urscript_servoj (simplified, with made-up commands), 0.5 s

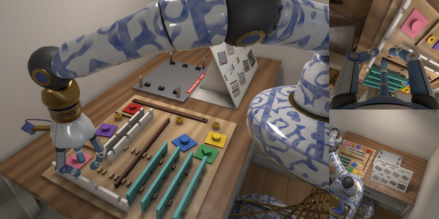R joints -59 69 -43 55 42 69 113, 526 408 93, 0 0 -100, -1 -100 0, 28, tips 0 -22 146, 19 11 147, -19 11 147. Torso joints 575. Base. Camera 170 639 522, 40 -70 -59, -87 -48 -2
servoj([-1.0335, 1.1970, -0.7461, 0.9649, 0.7411, 1.2088, 1.9717])
rq_move(205)
set_thumb([0.000, -0.022, 0.146])
set_index([0.019, 0.011, 0.147])
set_middle([-0.019, 0.011, 0.147])
set_torso([0.575])
set_base([0.000, 0.000, 0.0000])

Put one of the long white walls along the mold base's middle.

servoj([-1.0269, 1.2296, -0.7357, 0.9154, 0.7472, 1.2099, 2.0004])
set_thumb([0.000, -0.022, 0.147])
set_index([0.019, 0.010, 0.146])
set_middle([-0.019, 0.010, 0.146])
set_base([0.000, 0.000, 0.0004])
